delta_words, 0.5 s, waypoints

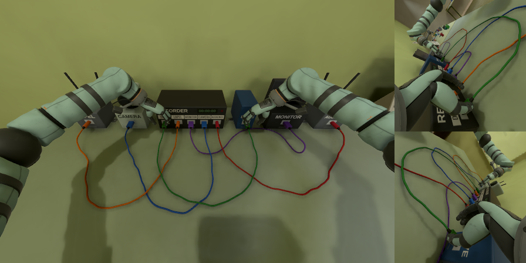R 234 362 420, 0 99 15, -100 1 -5, 34, tips 15 16 104, 18 63 105, 3 63 105. L -155 360 422, 0 99 14, -100 -1 6, 34, tips 15 -16 105, 17 -63 105, 4 -62 105. Base. Head 0 32. Camera 447, 0 70 71, 100 0 0

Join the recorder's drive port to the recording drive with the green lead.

R right 62 up 48 near 81 tipleft 1 open 1t498500500i500500500m500500500 L left 62 up 47 near 81 tipaway 0 open 1t498501500i500500500m500500500
